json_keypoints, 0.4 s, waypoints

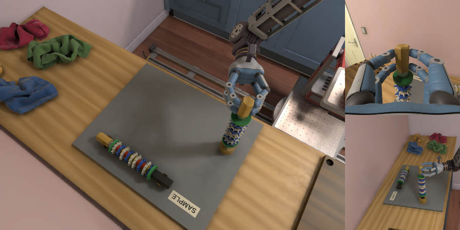R 719 -343 310, 90 44 1, 44 -90 1, 24, tips 19 -20 146, 18 20 146, -18 20 146, -18 -20 146. Base. Camera 1076 -303 853, -37 -30 -88, -57 82 -4
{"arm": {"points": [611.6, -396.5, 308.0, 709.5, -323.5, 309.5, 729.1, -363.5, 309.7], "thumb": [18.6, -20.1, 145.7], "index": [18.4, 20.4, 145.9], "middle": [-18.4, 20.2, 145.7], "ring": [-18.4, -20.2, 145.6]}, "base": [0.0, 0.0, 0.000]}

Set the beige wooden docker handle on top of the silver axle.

{"arm": {"points": [602.0, -364.7, 306.9, 716.9, -327.0, 308.6, 722.6, -356.3, 308.8], "thumb": [18.6, -17.2, 144.8], "index": [18.4, 15.4, 144.9], "middle": [-18.4, 15.2, 144.7], "ring": [-18.4, -16.2, 144.7]}}
